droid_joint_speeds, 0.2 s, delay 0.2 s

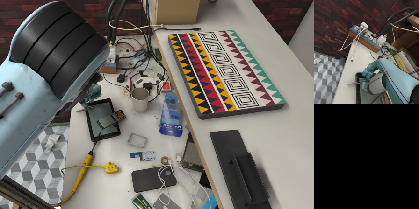R joints -19 45 49 129 -141 26 115, 469 416 808, -3 3 -100, 32 95 2, 14, tips 15 33 124, 23 62 126, 6 62 125, -10 40 66, -21 39 59. Torso joints 568. Camera 603 -214 1521, 14 63 -76, 99 -14 6

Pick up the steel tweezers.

[-0.47, 0.09, 0.00, -0.22, 1.17, 0.88, 0.85, 0.85, 0.000, 0.000, 0.000, 0.000, 0.000, 0.000, 0.000, 0.000, 0.000, 0.000, 0.000, 0.000, 0.000, 0.000, 0.000, 0.002]
